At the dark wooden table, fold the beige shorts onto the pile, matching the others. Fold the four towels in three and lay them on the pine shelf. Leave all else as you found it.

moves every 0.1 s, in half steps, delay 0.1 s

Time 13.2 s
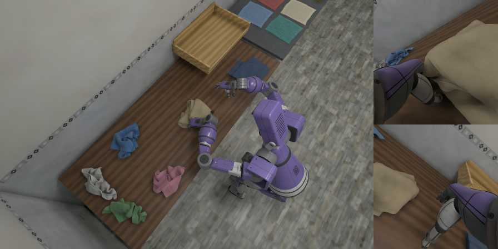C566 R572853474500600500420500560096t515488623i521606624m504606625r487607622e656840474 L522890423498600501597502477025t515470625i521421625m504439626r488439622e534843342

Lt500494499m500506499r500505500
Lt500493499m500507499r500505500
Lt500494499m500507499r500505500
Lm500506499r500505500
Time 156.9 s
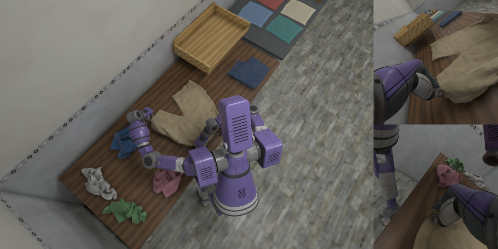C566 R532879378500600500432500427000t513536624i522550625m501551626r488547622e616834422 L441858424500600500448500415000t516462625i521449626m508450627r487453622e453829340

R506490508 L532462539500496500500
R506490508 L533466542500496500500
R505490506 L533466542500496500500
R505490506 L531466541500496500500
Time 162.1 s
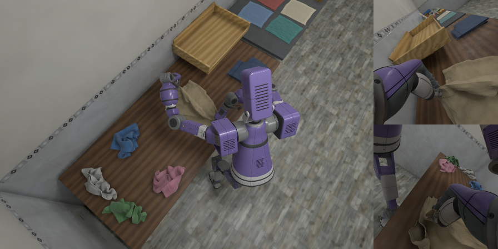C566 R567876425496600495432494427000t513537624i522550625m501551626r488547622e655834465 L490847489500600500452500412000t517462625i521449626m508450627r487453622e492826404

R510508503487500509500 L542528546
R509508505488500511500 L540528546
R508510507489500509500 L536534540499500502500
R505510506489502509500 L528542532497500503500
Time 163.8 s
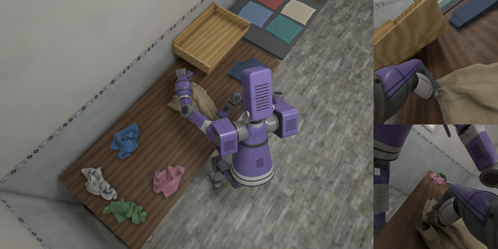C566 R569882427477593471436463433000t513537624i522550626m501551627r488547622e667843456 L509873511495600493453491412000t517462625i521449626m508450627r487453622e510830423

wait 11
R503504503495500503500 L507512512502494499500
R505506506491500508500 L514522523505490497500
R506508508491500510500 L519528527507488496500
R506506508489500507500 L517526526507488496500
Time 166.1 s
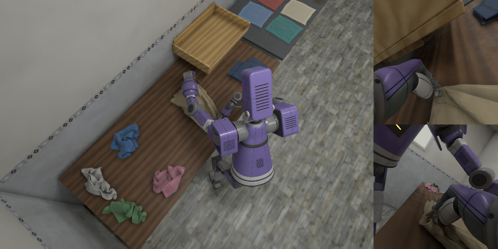C566 R572886430463580452444440443000t513537624i522550626m501551627r488547622e670851449 L518887524500600500481500402000t517462625i521449626m508450627r487453622e521834428

hold
hold
hold
R500502500t506531486m504488494 L500500500t502466484i498520491
Rt505520491i498490495m503495496r499507501e501494504 Lt501476489i499511495m496505495r500494500
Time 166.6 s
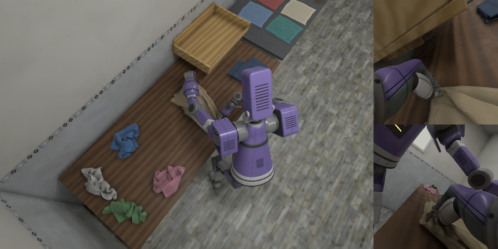C566 R572886430462579451445438444000t513537624i522550626m501551627r488547622e670852448 L518888525500600500483500402000t517462625i521449626m508450627r487453622e521834429

R500500500t503499498i499509500m501510498r499519502 L500502500t499497497i500495500m496493498r500488501
Rt502484500i500522500m499523500r499521501 Lt498513499i500488499m497483499r499480501
Rt502479501i499521500m500517499r500522499 Lt498515500i500483500m499486500r500486500
Ri499518499m501514499r501512498 Lt498516500i500483499m499486500r501493499
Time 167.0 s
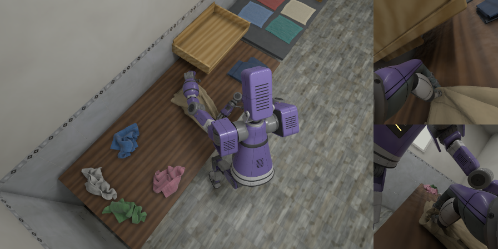C566 R572887430462579451445438444009t515535623i522558626m503561626r487562623e670851449 L518888525500600500483500402003t516463624i521445625m504443625r487442623e522834429

Rt500492501i499507500m500505499r501507499 Lt499507500i500491500m500491499r501494499
Rm500502500 Lt500501500i500498500m500495500
Lm500499500
Lm500501500
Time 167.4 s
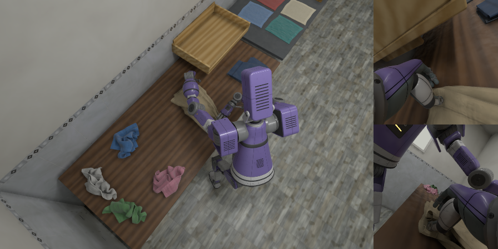C566 R572886430462579451445438444039t515520624i521575626m504574625r488575621e670851449 L518888525500600500483500402032t515477624i521430625m504429625r488430622e522834429

Lm500502500
Rt499497500
R502500501
L500502500
R501496502 L500500500
R507484511502500499500t500497500 L499484498
R513468519505500497500t500497500 L496466493
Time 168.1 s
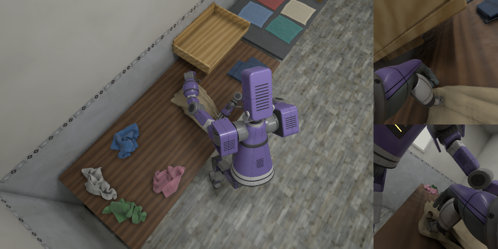C566 R572886431462579451445439444040t515520624i521575626m504574625r488575621e670851449 L518888525500600500483500402030t515476624i521431625m504431625r488430622e522834429

R514462521506500495500t500499500 L495458490
R511462524506500494500t500501500 L491458487
R497474530509504492500 L480462463500502500500
R481486536510510488500t500502500 L466464433
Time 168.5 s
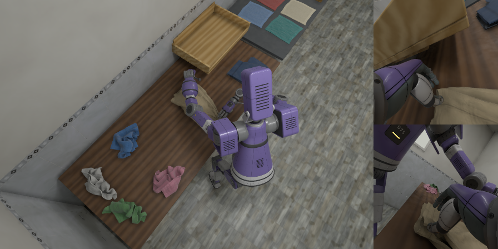C566 R575878436465583456442444441041t515518624i521575626m504574625r488575621e672845453 L517879522500600500482500402030t515476624i521431625m504431625r488430622e514835423

R472492537510512486500 L460466419498504499500e430518427
R472492537510512486500e481474528 L460466419498506499500
R474492538512512487500 L460466417
R475492541512512487500 L458464418501504498500
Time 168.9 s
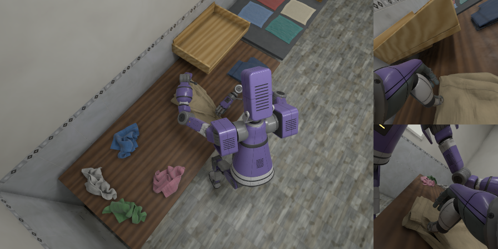C566 R570876445470589465432455443040t515519624i521575626m504574625r488575621e668840459 L508871505499600500480500402030t515476624i521431625m504431625r488430622e500838407

R474492538510514486500 L458464418499504498500
R474492538512514487500 L460466419498504499500
R474492538512512487500 L460466419498504499500
R474492538512512487500 L460466419498504499500
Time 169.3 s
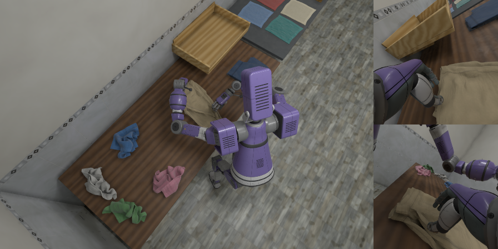C566 R565875453476594475423466446040t515519624i521575626m504574625r488575621e664836462 L500864489499600501477500403030t515476624i521431625m504431625r488430622e493837395

R474494538512512487500 L460466419499506498500
R474494538510512486500 L460464419
R474494538510512486500e467468519 L457464420500504500500
R474494538512512487500 L457466420500504500500
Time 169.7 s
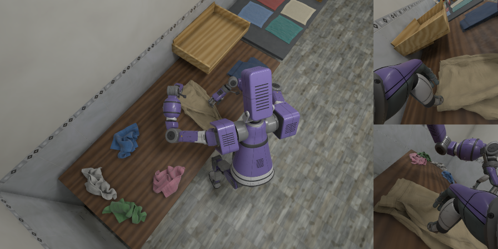C566 R559874463486598486415480452040t515519624i521575626m504574625r488575621e655829467 L490855469500600500474500403030t515476624i521431625m504431625r488430622e483830374

R473492540512512487500 L458464418498504499500
R474492538512512487500 L458466418498504499500
R474494536512512487500 L461466423499504498500e493452427
R475494534512512487500 L464466426498504499500e504486445
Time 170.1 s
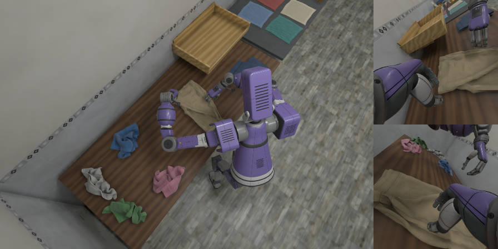C566 R554872471494600494410492458040t515519624i521575626m504574625r488575621e649825469 L482849453500600500471500404030t515476624i521431625m504431625r488430622e480821360

R485496523507508492500 L477480453
R495498509503502497500 L491494481
L499500498500500500500
hold
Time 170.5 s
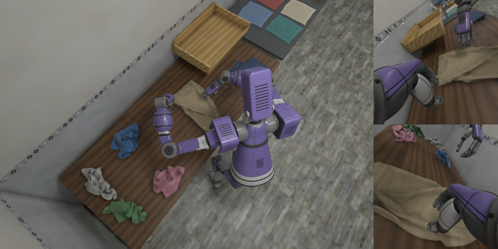C566 R551872476500600500407500463040t515519624i521575626m504574625r488575621e643821470 L477844443500600500469500405030t515476624i521431625m504431625r488430622e481819352

hold
hold
hold
R500522500500490500500
R502544499500480500500
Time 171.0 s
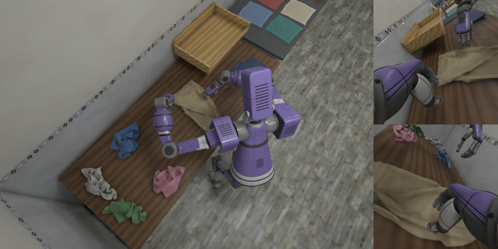C566 R551872476500600500407500462040t515519624i521575626m504574625r488575621e643821470 L477844443500600500469500405030t515476624i521431625m504431625r488430622e481820352

R504552499500478500500
R504550499500480500500
R502542499500488500500
R500532500
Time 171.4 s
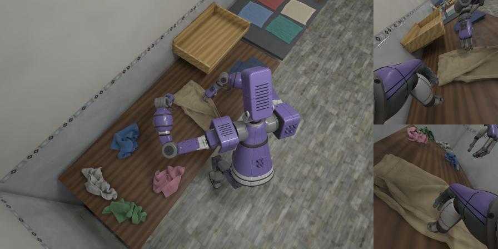C566 R552883476500600500415500448040t515519624i521575626m504574625r488575621e639828467 L477844443500600500469500405030t515476624i521431625m504431625r488430622e481820352

R500528500500498500500
R500526500
R500516500
hold
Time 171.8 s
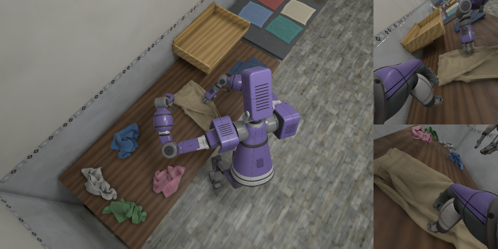C566 R552889476500600500415500447040t515519624i521575626m504574625r488575621e638830466 L477844443500600500469500405030t515476624i521431625m504431625r488430622e481820352

hold
R500500500
Rt500503500i500496500m500497500r500497500
Rt500505500i500494500m500495500r500495500
Ri500494500m500495500
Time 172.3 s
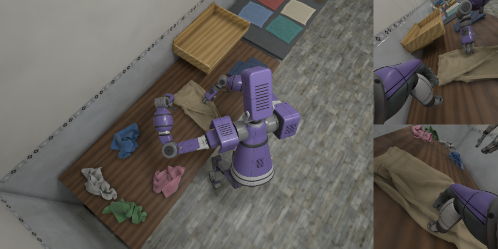C566 R552889476500600500415500447035t515521624i521571626m504572625r488573621e638830466 L477844443500600500469500405030t515476624i521431625m504431625r488430622e481820352

Rt500505500i500494500m500495500r500495500
Rt500504500i500494500m500495500r500495500
Rt500504500i500494500m500495500r500495500
Rt500505500i500493500m500494500r500495500
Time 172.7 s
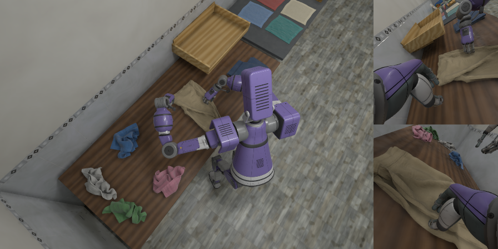C566 R552889476500600500415500447024t515526624i521565626m504566626r488567622e638830466 L477844443500600500469500405030t515476624i521431625m504431625r488430622e481820352

Rt500505500i500493500m500494500r500495500
Rt500505500i500493500m500494500r500495500
Rt500505500i500493500m500494500r500495500
Rt500505500i500493500m500494500r500495500
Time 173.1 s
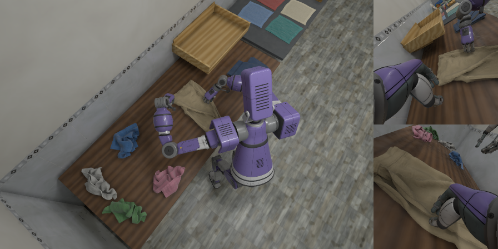C566 R552889476500600500415500447011t515532625i521557626m504559626r488561622e638830466 L477844443500600500469500405030t515476624i521431625m504431625r488430622e481820352

Rt500505500i500493499m500494500r500495500
Rt500505500i500493498m500494500r500495500
Rt500506499m500494499r500495500
Rt500507499m500494499r500495500
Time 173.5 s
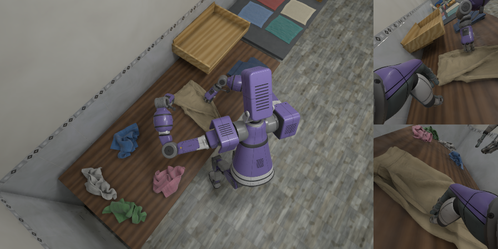C566 R552889476500600500415500447000t515536625i521550625m504551626r488554622e638830466 L477844443500600500469500405030t515476624i521431625m504431625r488430622e481820352

Rt500508499r500495500
Rt501509497i499496498r500494500
Rt502522492i498488496m501494497
Rt504532485i497481491m501490494
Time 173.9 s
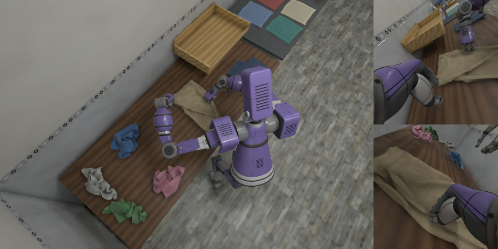C566 R552889476500600500415500447000t515537625i521550625m504549626r488548622e638830466 L477844443500600500469500405030t515476624i521431625m504431625r488430622e481820352

Rt504534484i498480491m501490494
hold
hold
Ri498480490
Rm503491496
